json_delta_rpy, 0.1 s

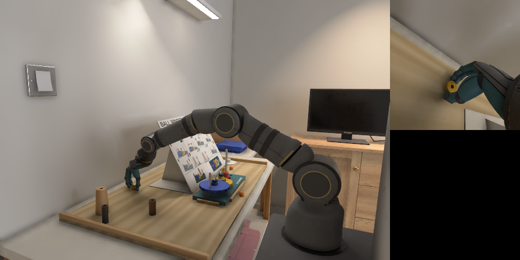R 689 -79 23, 1 0 -100, 95 -32 1, 33, tips 13 17 105, 20 62 105, 5 62 105. Base. Camera 79 676 391, 42 -90 -15, -91 -42 1

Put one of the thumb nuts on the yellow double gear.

{"arm": {"grip": 0.32, "thumb": {"thumb_x": 0.1, "thumb_y": 1.6, "thumb_z": 0.0}, "index": {"index_x": 0.0, "index_y": -1.4, "index_z": 0.0}, "middle": {"middle_x": 0.0, "middle_y": -1.9, "middle_z": 0.0}}}
